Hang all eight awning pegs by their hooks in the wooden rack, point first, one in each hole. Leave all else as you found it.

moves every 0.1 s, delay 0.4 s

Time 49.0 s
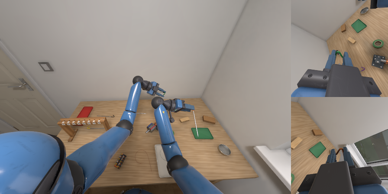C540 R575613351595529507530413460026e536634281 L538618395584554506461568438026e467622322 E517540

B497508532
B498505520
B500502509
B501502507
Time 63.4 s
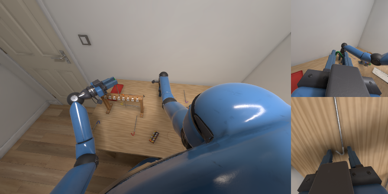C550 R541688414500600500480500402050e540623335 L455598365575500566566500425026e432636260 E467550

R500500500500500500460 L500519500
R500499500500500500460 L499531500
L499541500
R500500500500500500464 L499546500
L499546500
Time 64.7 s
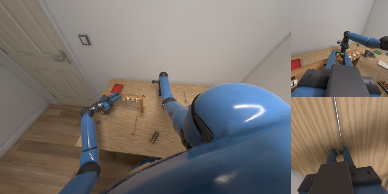C550 R541688414500600500480500402026e540623335 L455633365575500566566500425026e435642251 E467550

hold
hold
hold
hold
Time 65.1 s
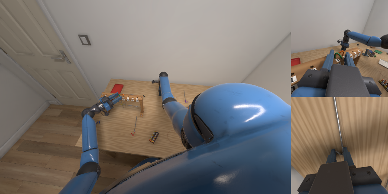C550 R541688414500600500480500402026e540623335 L454634365575500566566500425036e435642251 E467550

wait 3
R499493500501500501500 L497497495499501501515
R495484500502501504500 L494496489498502503500
R484472499504502511500 L491497479496507509500
R474462496506502517500 L488502470492511514500
R469454493509500521500 L481516471483510518500
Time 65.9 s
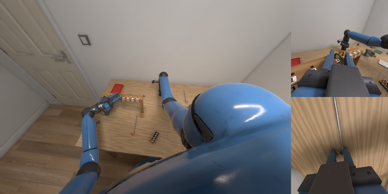C550 R541687414499600500480500402026e540624334 L454633364576501565565500424035e435642250 E467550

R467450491511498523500 L475530476476505521500
R467450488512497522500 L469537483471499522500
R469452485512496521500 L465541488469494522500
R470453482511495521500 L462540491470489521500
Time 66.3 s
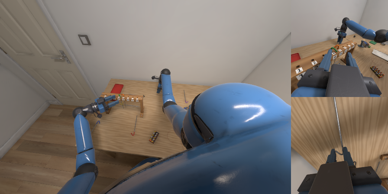C550 R531671413477597511477505403026e542629328 L448636353581525554555500417050e431642250 E467550

R469453480510495522500 L459537493471485521500
R469453477509496523500 L458532493473482522500
R471452474509496523500 L457529492474480523500
R472450470508495523500 L456525491476479523500
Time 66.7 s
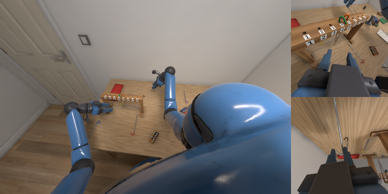C550 R517649407447581525480517404026e543636320 L433653347562569538565484425050e428638255 E467550

R473450468507494523500 L457521490479479523500
R477454469506494521500 L464517490483482520500
R482460472505494518500 L473511492488487516500
R488471479503496513500 L484507495493492510500
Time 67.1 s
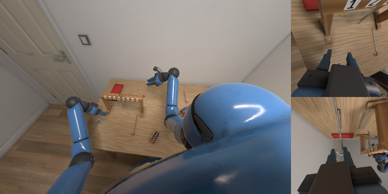C550 R504628395422555531479523405026e543641312 L414666344526595519588485455050e427633262 E467550

R493482487501497508500 L493504498497496505500
R496491494 L498502499
R499497498500499502500 L500501499500500501500
R500500500500500501500
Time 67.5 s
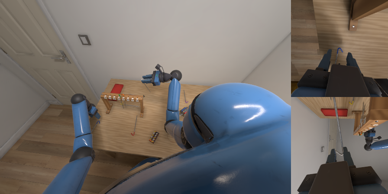C550 R496611383409531528480525405026e543644306 L402672341501600503597500476050e428631266 E467550

R500500500
L500499500
hold
hold
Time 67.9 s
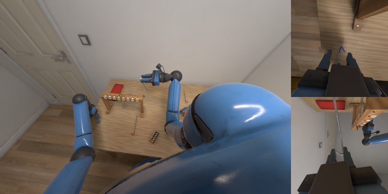C550 R495609382407528526480524405026e543645306 L401673340499600502597502477050e428631265 E467550

hold
R500490499503501502500
R499478496505501506500
R495465488503500511500
R491458479499498515500
R487468471492493516500
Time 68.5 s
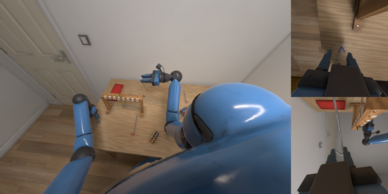C550 R494609382407527526480525405026e543645306 L401672340499600502597502477050e428631265 E467550

R485484467485490515500
R487497474485491511500
R492504484489493506500
R497504492
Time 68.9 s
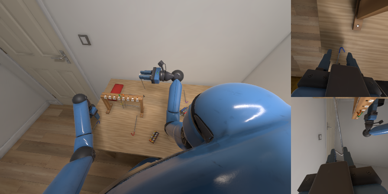C550 R492594375404510525477522405026e543645304 L401672340499600502597502477050e428631265 E467550

hold
R500500500500499500500
hold
R500500500
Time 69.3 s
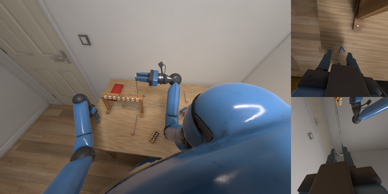C550 R487593366401500513487501401026e542647300 L401672340499600502597502477050e428631265 E467550

L501500499
L503504497499501500500
R500500500 L505510494
R500503501 L506518493499501499500
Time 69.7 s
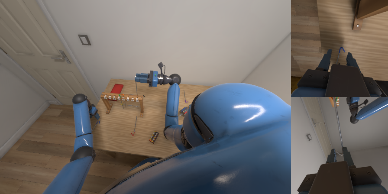C550 R487593365401500511489501401026e542647300 L401672340499600502597502477050e428631265 E467550

R500506502 L507524492498501499500
R500508501 L505525495499501499500
R500508500 L502522499
R500508500 L500516499
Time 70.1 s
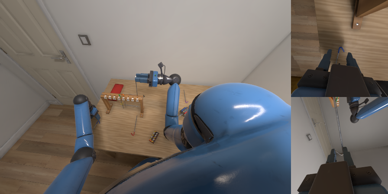C550 R487593365401500512488501401026e541647300 L403676339499600501597502476050e429633263 E467550

R500507500 L500509499
L500504500
hold
hold
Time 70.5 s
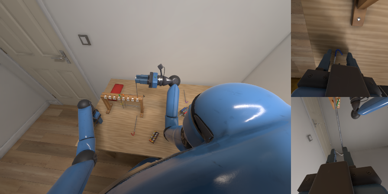C550 R487597366401500512488501401026e541648298 L405686337500600500597500474050e430634262 E467550

hold
L500500500
R500501500 L500500500500500500460
R500508500 L500500500500500500460
R500517499 L500500500500500500460
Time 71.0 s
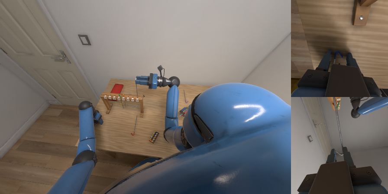C550 R487598366401500512488500401026e541648297 L404688337500600500597500475050e430634262 E467550

R500530499
R500541499 L500500500500500500460
R500545499 L500500500500500500473
R500545499
R500541499
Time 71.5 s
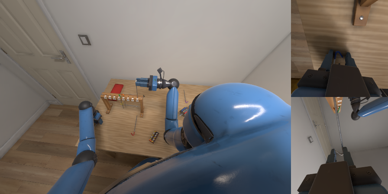C550 R487606366401500512488501401026e541650292 L404688337500600500597500475027e430634262 E467550

R501536499
R501526499
R500516500500501500510
R499507500500501500509
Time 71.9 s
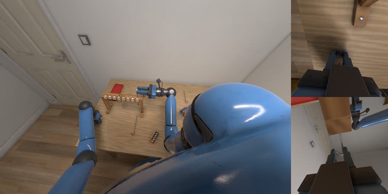C550 R487626365401500512488501401026e541652283 L404688337500600500597500475026e430634262 E467550

R500502500
R500500500
hold
hold
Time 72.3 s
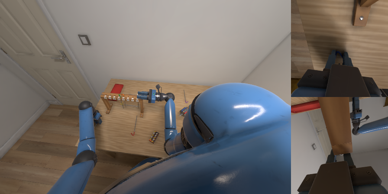C550 R487634365401499512488501401026e540653280 L404688337500600500597500475026e430634262 E467550

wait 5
L500501500
hold
hold
R505497501499500499515 L501494501501500499500
R513495504498501498500 L504485503503500497500
R526496513496504495500 L511471509508499492500
R538499521493506491500 L519460514513498486500
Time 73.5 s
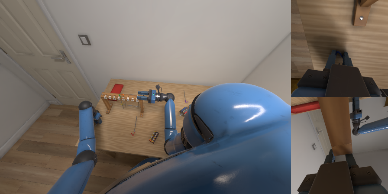C550 R487634365401500512488501401035e540653281 L404688337500600500597500475026e430634262 E467550

R547510526489509486500 L524452516516500482500
R551522528486511481500 L526447516518502481500
R553530527483513479500 L526445513519503482500
R554533524481515479500 L525445511519504482500
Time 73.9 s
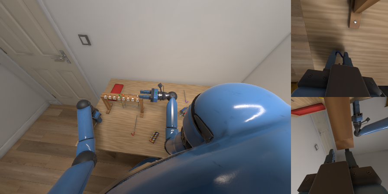C550 R493633368401504515485498401036e542652283 L407681339506600506597496475026e430635261 E467550

R556532521480516480500 L525443509519504483500
R558529519480517481500 L524441507520505484500
R561528516479519482500 L524440506521505485500
R562527513479521483500 L523440506521505485500
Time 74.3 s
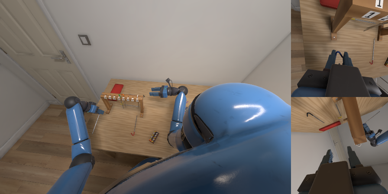C550 R518643381412538528463481409050e549649294 L419655346535587534592476468026e427636258 E467550

R562526511479522482500 L522439509522505486500
R563524508479523482500 L521438512523504486500
R564521505480525482500 L521439514524502487500
R565518503481526482500 L519443516525501489500
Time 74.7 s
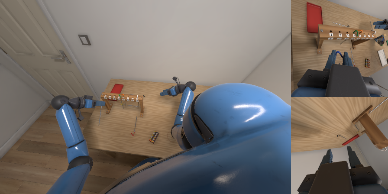C550 R544656389434568532435469431050e555645303 L430629349556563554582467453026e425636257 E467550

R565515500482526482500 L516454518525499493500
R562513497484525482500 L513467520525497498500
R553510496487521484500 L511484521522496502500
R543507496490517486500 L508498520516495505500
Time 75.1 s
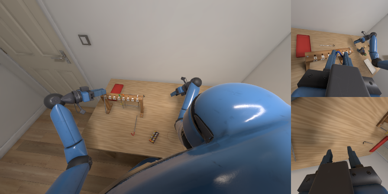C550 R569665391461588526411472464050e560641308 L438606354567534566574470440026e425635258 E467550

R529505496493512489500 L506504514511495504500
R517504497496506493500 L503505508506497502500
R507502499499502497500
R502500500500501499500 L500500500
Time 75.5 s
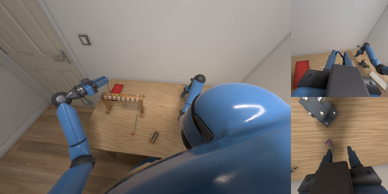C550 R598671390494599510400493507050e566634317 L445592363566504575575492434026e430636259 E467550

L500500500
hold
hold
hold
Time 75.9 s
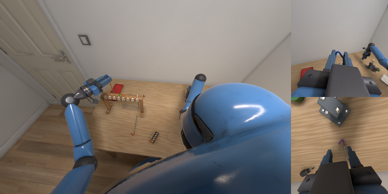C550 R605672389503600505401502516050e567633318 L446593366563500578578500437026e431637258 E467550

R497509499498499501500
R495519498496499502500
R495527498497500502500 L501503500
R497531499498500501500 L501508500
R499526499 L501510499
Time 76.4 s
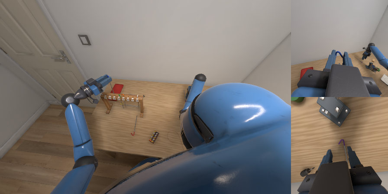C550 R605673389503600504401502516050e567633318 L446593366563500578578500437026e431637258 E467550

R500515500 L500508499
R500506500 L500504499
hold
L500500500
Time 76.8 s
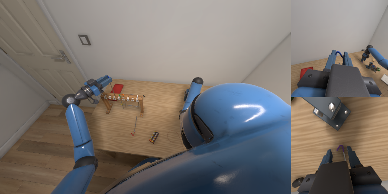C550 R603685388500600499401501516050e566633318 L446596366563500578578500437026e432638257 E467550

hold
R500501500500500500460 L500501500
R500501500500500500460 L500508500
R500501500500500500460 L500518500
